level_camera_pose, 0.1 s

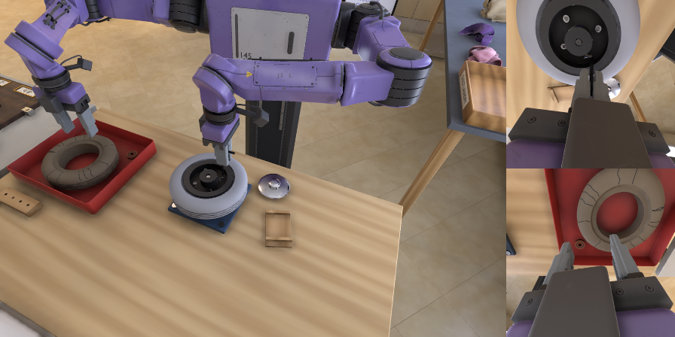R -429 466 563, 0 100 0, -98 0 21, 56. L -62 489 488, 0 100 0, 33 0 94, 8. Base. Camera 637, 1 73 68, 100 -2 0
R393617391500600500402500521056 L485622372500600500533500594008 B500500500

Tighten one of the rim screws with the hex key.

R393616391 L484621371500600500533500594000
